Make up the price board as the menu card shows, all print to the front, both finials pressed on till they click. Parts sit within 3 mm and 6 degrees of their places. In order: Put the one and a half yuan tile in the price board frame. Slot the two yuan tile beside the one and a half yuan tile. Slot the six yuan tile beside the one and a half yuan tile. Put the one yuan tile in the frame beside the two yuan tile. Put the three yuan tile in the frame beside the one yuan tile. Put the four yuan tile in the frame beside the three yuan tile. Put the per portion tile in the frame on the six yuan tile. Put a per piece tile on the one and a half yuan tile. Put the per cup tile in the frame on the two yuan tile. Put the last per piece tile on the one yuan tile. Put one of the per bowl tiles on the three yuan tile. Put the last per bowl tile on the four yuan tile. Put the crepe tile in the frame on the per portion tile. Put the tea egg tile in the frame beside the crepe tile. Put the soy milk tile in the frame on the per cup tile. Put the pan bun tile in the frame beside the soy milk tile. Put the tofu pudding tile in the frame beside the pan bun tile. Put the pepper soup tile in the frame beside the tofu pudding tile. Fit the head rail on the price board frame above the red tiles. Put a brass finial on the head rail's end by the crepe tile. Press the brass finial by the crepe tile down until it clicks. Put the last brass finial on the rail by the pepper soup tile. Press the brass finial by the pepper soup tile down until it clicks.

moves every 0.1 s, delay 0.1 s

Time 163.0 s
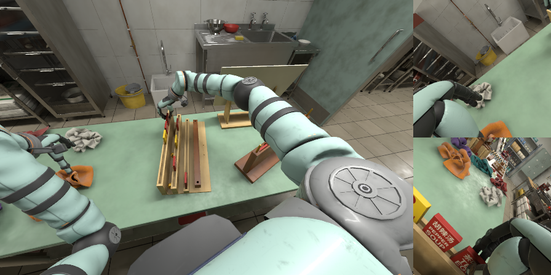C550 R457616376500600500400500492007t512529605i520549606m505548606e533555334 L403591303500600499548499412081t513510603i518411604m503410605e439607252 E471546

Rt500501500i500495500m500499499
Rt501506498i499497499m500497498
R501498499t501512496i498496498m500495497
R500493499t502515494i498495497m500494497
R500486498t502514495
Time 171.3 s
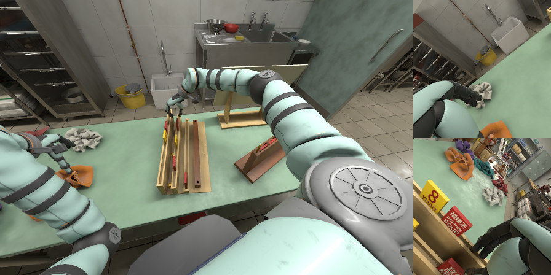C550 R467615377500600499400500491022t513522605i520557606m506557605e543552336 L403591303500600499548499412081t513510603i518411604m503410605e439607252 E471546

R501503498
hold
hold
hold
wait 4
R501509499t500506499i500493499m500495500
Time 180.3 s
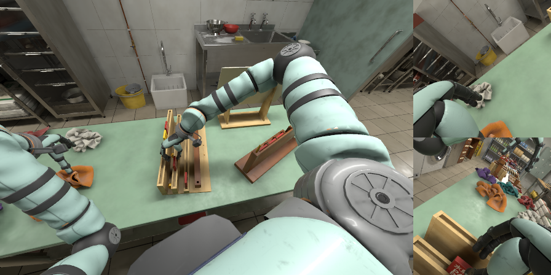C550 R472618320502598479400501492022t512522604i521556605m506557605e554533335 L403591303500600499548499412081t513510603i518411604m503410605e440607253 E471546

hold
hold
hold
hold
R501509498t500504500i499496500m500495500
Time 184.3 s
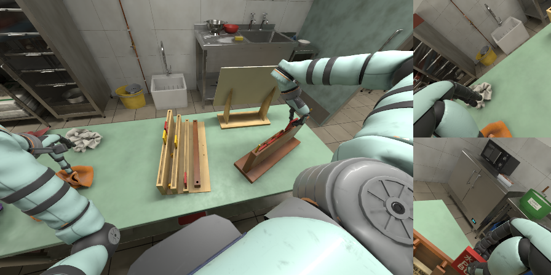C550 R594595352517598508558496418003t513530605i519546605m505545606e603524309 L402592303500600499548499412081t513510603i518411604m503410605e438607252 E471546

hold
R500497499500496500500
R501497500500492500500
R500499500500494500500
R499502500t499511496
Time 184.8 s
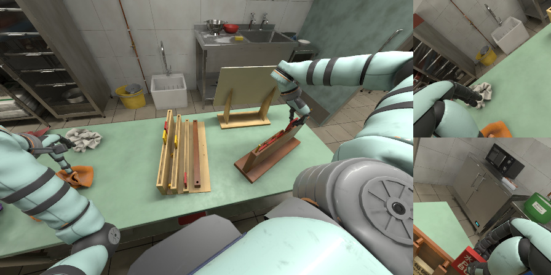C550 R594594353517598509564496423003t513530605i519546605m505545606e603524308 L402592303500600499548499412081t513510603i518411604m503410605e438607252 E471546

R499504499
R500506498
R500509498
R500511498
R500512499
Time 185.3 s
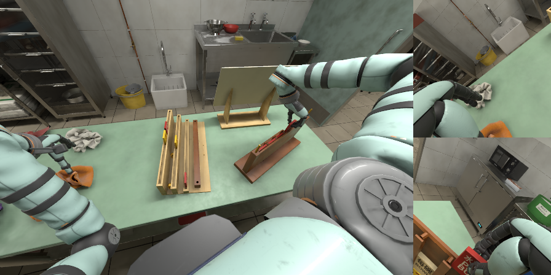C550 R594598353517598509564496423003t512530604i519546605m505546606e603525309 L402592303500600499548499412081t513510603i518411604m503410605e438607252 E471546

R499511499
R499505498
R500500498
hold
hold
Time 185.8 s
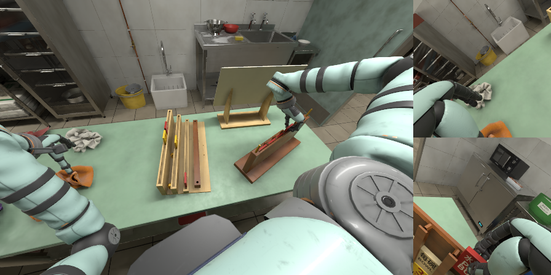C550 R594603353517598509564496423003t512530604i519546605m505545606e602526311 L402592303500600499548499412081t513510603i518411604m503410605e438607252 E471546

hold
hold
R499497499
hold
hold
hold
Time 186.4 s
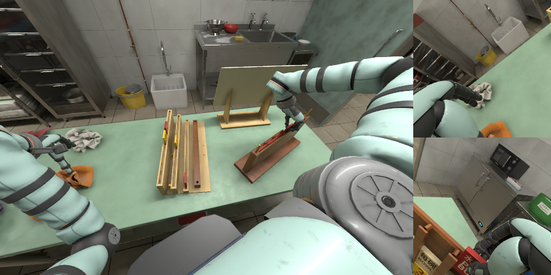C550 R594603353517598509564496423003t512530604i519546605m505546606e602526311 L402592303500600499548499412081t513510603i518411604m503410605e438607252 E471546

Rt500506498i500497499m500497498
R499497499t499500500i500499500m500499500
R500495499t500499500i500501500m500501500
R500494498t500499500i500502500m500502500
R499492498t500498500i500503500m500503500
R499489498t500498500i500503500m500503500
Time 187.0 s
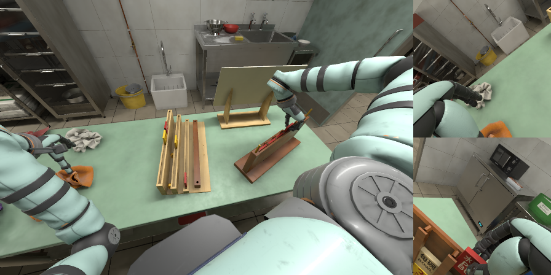C550 R594602353517598509564496423007t512528605i520548606m505547606e602526310 L402592303500600499548499412081t513510603i518411604m503410605e438607252 E471546

R495483496500503500500t500493500i500508500m500509500
R487479493500507499500t501495500
R471484487500516498500t501497500
R456492482500524497500
R449498479500528497500
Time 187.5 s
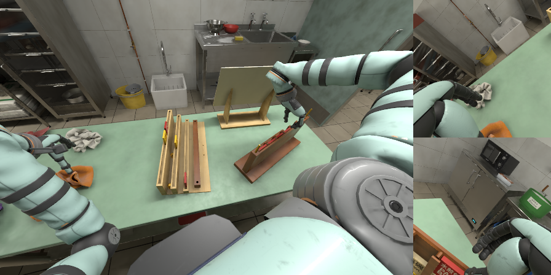C550 R587595350519598507554496416021t512522605i520556606m505556606e601524311 L402591303500600499548499412081t513510603i518411604m503410605e438607252 E471546

R448502478499529497500
R449504478498529497500
R449505477498530498500
R449507477499530499500
R449508478498529499500e489511511
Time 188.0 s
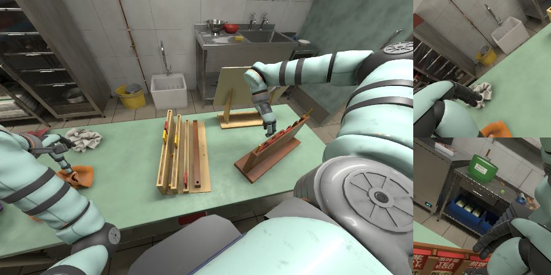C550 R560596338527596494503493400022t513522605i520556606m505557606e593528319 L403592303500600499548499412081t513510603i518411604m503410605e439607252 E471546

R449508478497529499500e490511510
R449509478497530499500e491512509
R450511478497530499500
R451512478497530500500
R450513478497530500500
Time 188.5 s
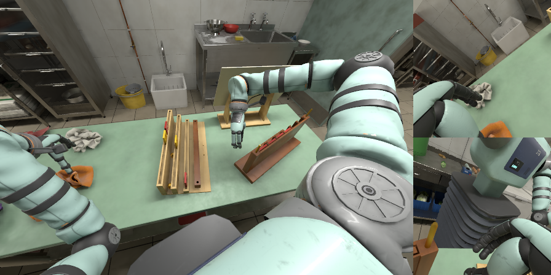C550 R530602325523594474446490416022t513522605i520556606m505557606e587535325 L403592303500600499548499412081t513510603i518411604m503410605e439607252 E471546

R450514478497529500500
R451516479497529501500
R452517479497529502500
R452520479498529502500
R454523479498528502500
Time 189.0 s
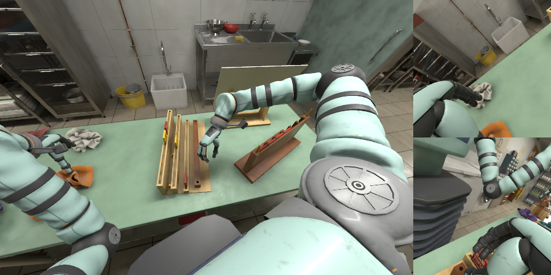C550 R505610315508592462414487451022t513522605i520556606m505557606e583542328 L403592303500600499548499412081t513510603i518411604m503410605e439607252 E471546

R460527481498525502500e481517509
R466529484498521502500e478516509
R478524489499514502500e482515506
R490518495500507501500e491512503
R497510497e496506502
